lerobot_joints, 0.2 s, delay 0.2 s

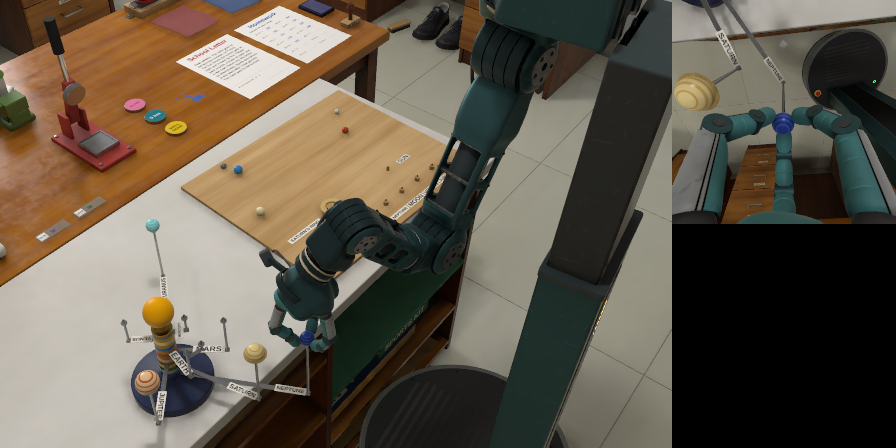R joints -76 18 119 -18 -101 -161, 213 381 193, 0 -1 -100, -68 -73 1, 21, tips 0 -20 152, 16 9 152, -16 9 152. Torso joints 715. Base. Camera -211 1015 1167, 37 -62 -69, -85 -52 2
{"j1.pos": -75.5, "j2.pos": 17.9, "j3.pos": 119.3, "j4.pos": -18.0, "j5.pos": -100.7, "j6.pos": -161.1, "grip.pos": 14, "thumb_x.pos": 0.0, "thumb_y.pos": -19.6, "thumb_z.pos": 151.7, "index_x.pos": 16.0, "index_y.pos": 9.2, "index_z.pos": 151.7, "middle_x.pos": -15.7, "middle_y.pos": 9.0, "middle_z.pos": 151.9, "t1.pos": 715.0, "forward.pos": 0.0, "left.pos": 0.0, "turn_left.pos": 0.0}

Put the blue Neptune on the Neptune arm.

{"j1.pos": -75.5, "j2.pos": 17.9, "j3.pos": 119.4, "j4.pos": -18.0, "j5.pos": -100.7, "j6.pos": -161.1, "grip.pos": 17, "thumb_x.pos": 0.0, "thumb_y.pos": -22.6, "thumb_z.pos": 151.7, "index_x.pos": 18.2, "index_y.pos": 10.7, "index_z.pos": 151.7, "middle_x.pos": -17.4, "middle_y.pos": 9.7, "middle_z.pos": 151.8, "t1.pos": 715.0, "forward.pos": 0.0, "left.pos": 0.0, "turn_left.pos": 0.0}
